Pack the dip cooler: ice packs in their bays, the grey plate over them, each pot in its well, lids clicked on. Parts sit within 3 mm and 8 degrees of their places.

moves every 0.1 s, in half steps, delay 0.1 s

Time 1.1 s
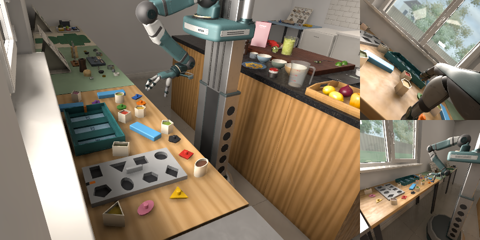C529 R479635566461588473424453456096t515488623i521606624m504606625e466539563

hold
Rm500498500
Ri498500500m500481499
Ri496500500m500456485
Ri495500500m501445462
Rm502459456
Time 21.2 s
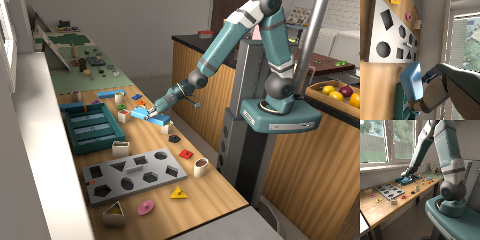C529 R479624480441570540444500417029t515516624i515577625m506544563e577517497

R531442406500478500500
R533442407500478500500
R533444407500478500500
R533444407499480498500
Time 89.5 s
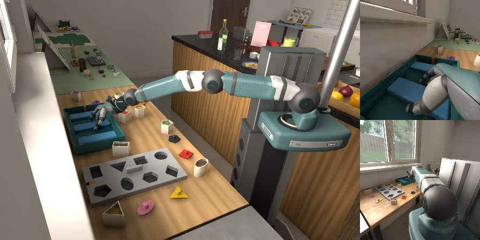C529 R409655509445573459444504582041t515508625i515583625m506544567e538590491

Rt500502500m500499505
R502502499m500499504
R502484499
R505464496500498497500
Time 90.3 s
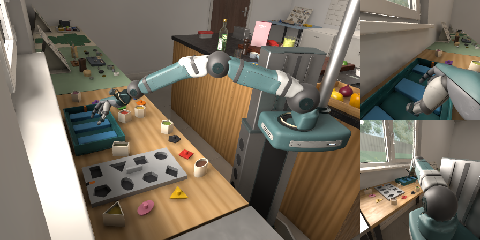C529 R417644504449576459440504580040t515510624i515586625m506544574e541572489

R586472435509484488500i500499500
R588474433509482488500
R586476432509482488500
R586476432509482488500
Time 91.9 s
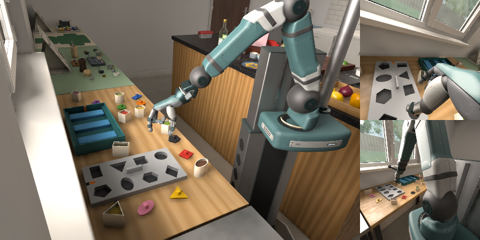C529 R492624450492594468405502530039t515510625i515584625m506544574e588517469

R587476429512466496500
R587476429512464496500
R585478430512464499500
R581478431512464499500
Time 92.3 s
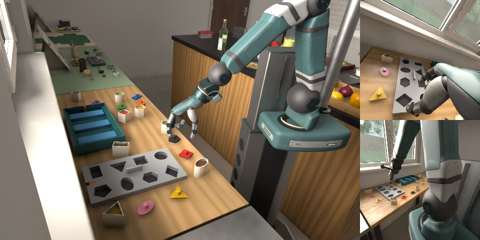C529 R510619436501597476400502506039t515510625i515584625m506544574e603512468

R579480432512464499500
R579480435510462500500
R577480436510462503500
R576480437508464501500
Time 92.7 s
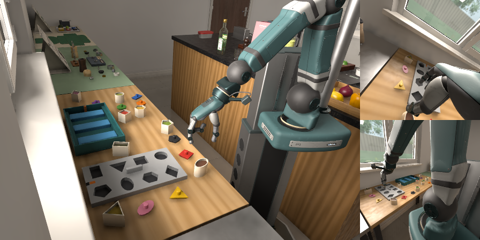C529 R526614424505599485402502479039t515510625i515584625m506544574e615510470

R574482439508464501500
R572482440510462503500
R572482443508462504500
R570482444508464504500
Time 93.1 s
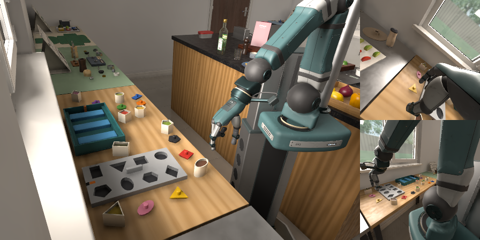C529 R541611413505600494411502454039t515510625i515584625m506544574e623510473

R570482444506464505500
R570484444506462505500
R572484445506462505500
R570482447506464505500
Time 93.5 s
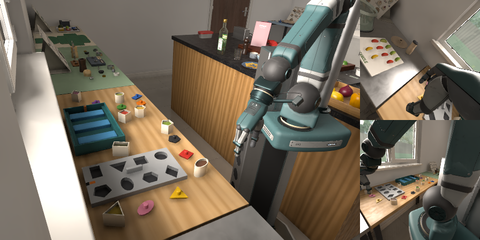C529 R555607403502600500427502432039t515510625i515584625m506544574e627511478

R570482447505464506500
R570482447505464506500
R570484449505464506500
R566486452502466506500
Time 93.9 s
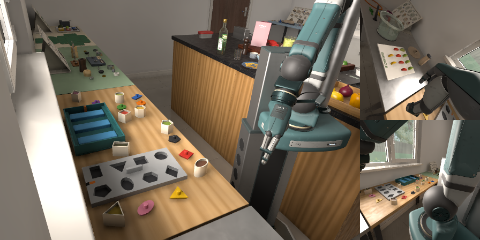C529 R568604393496600504447502415039t515510625i515584625m506544574e628511481

R555488460501472504500
R541490471502480503500
R524494482501490502500
hold
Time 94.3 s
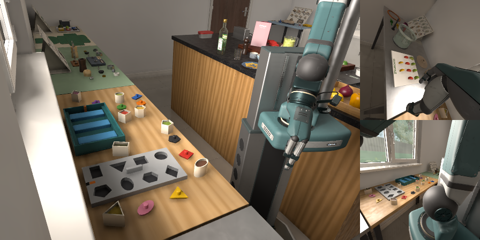C529 R577601387492600505463502407039t515510625i515584625m506544574e627511482

R505500496
R503500498500500500500
hold
hold
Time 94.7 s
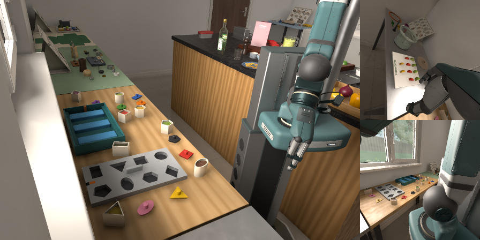C529 R578601386492600505464502407039t515510625i515584625m506544574e627511482

R500500500t500499500i500501501m500500501
Rt500495500i502506501m499501511
Rt500487501i505514501m499510532
Rt500482499i506515499m499539546
Rt500484498i506513498m501559537
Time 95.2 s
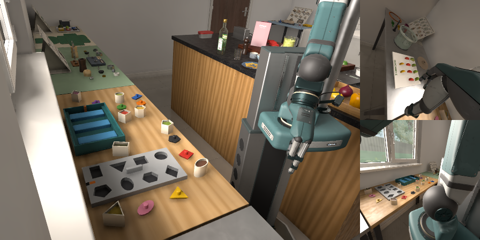C529 R578601386492600505464502407056t515500626i518596627m505547598e627511482

Ri504507498m501544518
Rm501525502
Rm501511499
hold
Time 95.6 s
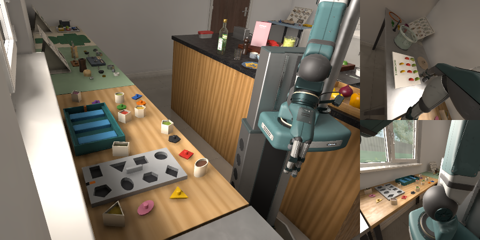C529 R578601386492600505464502407096t515488623i523605624m506600625e627511482

Rm500504500 B498500502
B490500510
B479500522
B469499534
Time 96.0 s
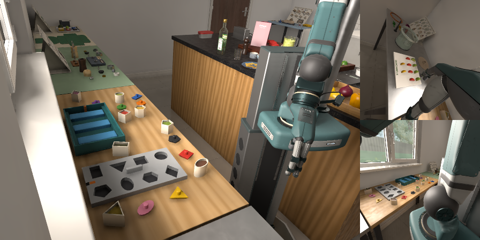C529 R579602387492600505466502406096t515488623i524606624m506606625e627511484

R501498504 B459498545
B450498553
B444497559
R501500502 B438496566
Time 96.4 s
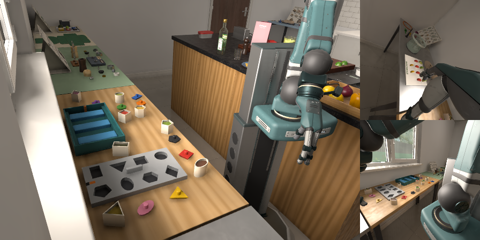C529 R591601401491600504479502402096t515488623i524606624m506606625e625511501

B434496570
R500500500500500500500 B432496571
B433496571
B434496569
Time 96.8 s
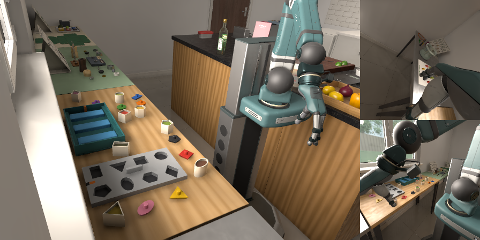C529 R604601425491600502500502400096t515488623i524606624m506606625e616511529

R500500500 B438496566
B443496561
B450497552
B458498542
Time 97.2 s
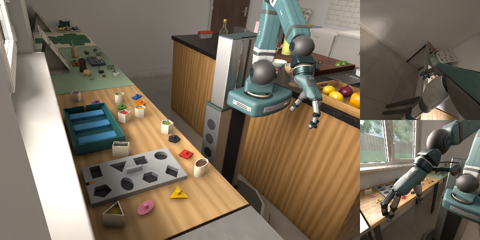C529 R612601449491600500520502402096t515488623i524606624m506606625e603511554

R500502497 B468499532
B479499522
B490499511
R500500497 B494499500
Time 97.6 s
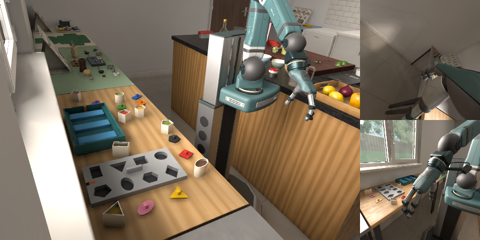C529 R613601461491600499528502404096t515488623i524606624m506606625e594511566

B490499491
B481500482
R497498502 B471500473
B461501464
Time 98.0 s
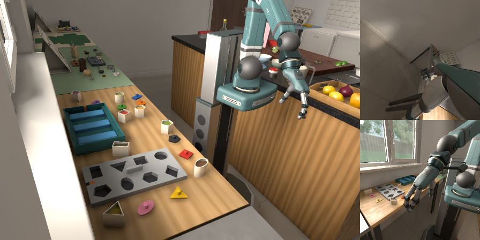C529 R606601464490600499525502403096t515488623i524606624m506606625e591511570

R498500501 B453501457
B447502451
B441503445
R500500500 B436503441
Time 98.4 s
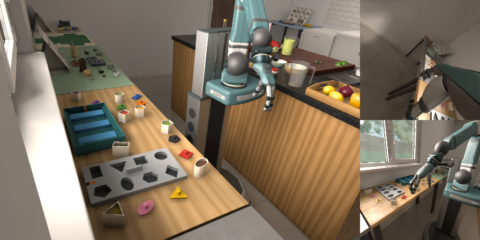C529 R579601478490600501513502401096t515488623i524606624m506606625e579511584

B433504440
R498498501 B431504437
B430505437
B431505438
